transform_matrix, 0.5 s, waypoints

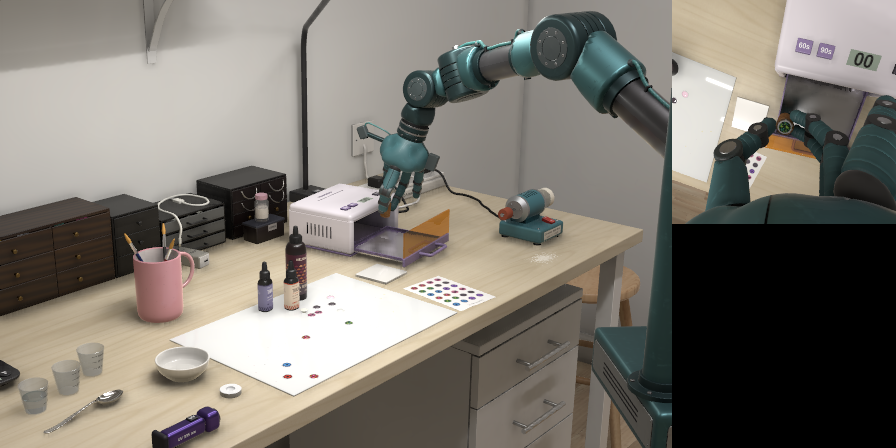R 640 488 126, 8 30 -95, 92 -38 -4, 16, tips 0 -19 144, 35 100 131, 12 15 147, -12 16 147, -35 100 131. Camera -1245 676 702, 95 -4 -31, -5 -100 -1
matrix: 0.375 0.923 0.084 0.640 0.874 -0.382 0.301 0.488 0.310 -0.039 -0.950 0.126; gripper: 0.016; thumb: 0.000 -0.019 0.144; index: 0.035 0.100 0.131; middle: 0.012 0.015 0.147; ring: -0.012 0.016 0.147; little: -0.035 0.100 0.131

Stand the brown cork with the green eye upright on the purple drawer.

matrix: 0.613 0.771 0.172 0.717 0.727 -0.636 0.259 0.441 0.309 -0.034 -0.950 0.096; gripper: 0.014; thumb: 0.000 -0.018 0.144; middle: 0.012 0.014 0.146; ring: -0.012 0.015 0.146
